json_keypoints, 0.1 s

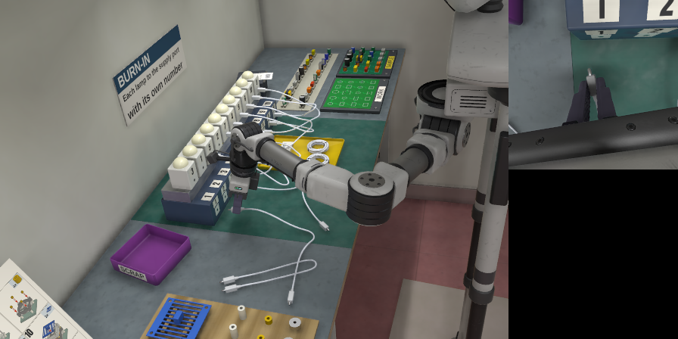R 740 190 58, 25 6 -97, 22 -98 0, 11. Base. Camera 209 1192 926, 35 -75 -56, -93 -34 -13
{"arm": {"points": [710.8, 183.2, 174.6, 737.1, 205.2, 58.5, 743.8, 175.2, 58.4]}, "base": [0.0, 0.0, 0.000]}

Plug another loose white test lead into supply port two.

{"arm": {"points": [722.3, 141.6, 164.3, 756.1, 154.4, 49.4, 757.6, 134.4, 49.3]}, "base": [-0.1, 0.0, 0.000]}
